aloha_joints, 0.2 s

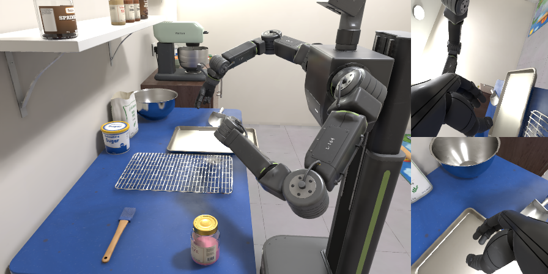R joints 110 66 -122 108 -105 57 -44, 544 -300 157, 32 59 -74, 26 -81 -53, 24, tips 13 21 104, 20 58 105, 5 58 105, -9 34 55, -18 33 50. L joints 35 42 -50 117 -75 46 98, 403 -7 147, 28 -62 -73, 42 77 -49, 24, tips 13 -21 104, 20 -58 105, 5 -58 105, -8 -34 56, -18 -33 50. Torso joints 655. Camera 414 1000 599, 7 -91 -42, -100 -7 0
[0.604, 0.737, -0.867, 2.041, -1.313, 0.810, 1.718, 0.29, 0.013, -0.021, 0.104, 0.020, -0.058, 0.105, 0.005, -0.058, 0.105, -0.008, -0.034, 0.056, -0.018, -0.033, 0.050, 1.924, 1.155, -2.135, 1.891, -1.841, 1.002, -0.763, 0.30, 0.013, 0.021, 0.104, 0.020, 0.058, 0.105, 0.005, 0.058, 0.105, -0.009, 0.034, 0.055, -0.018, 0.033, 0.050, 0.655]

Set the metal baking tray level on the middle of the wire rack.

[0.641, 0.595, -1.009, 1.939, -1.412, 0.746, 2.047, 0.29, 0.013, -0.021, 0.104, 0.020, -0.058, 0.105, 0.005, -0.058, 0.105, -0.008, -0.034, 0.055, -0.018, -0.033, 0.049, 1.859, 1.109, -2.172, 1.732, -1.793, 1.010, -0.865, 0.30, 0.013, 0.021, 0.104, 0.020, 0.058, 0.105, 0.005, 0.058, 0.105, -0.009, 0.034, 0.055, -0.017, 0.033, 0.050, 0.655]
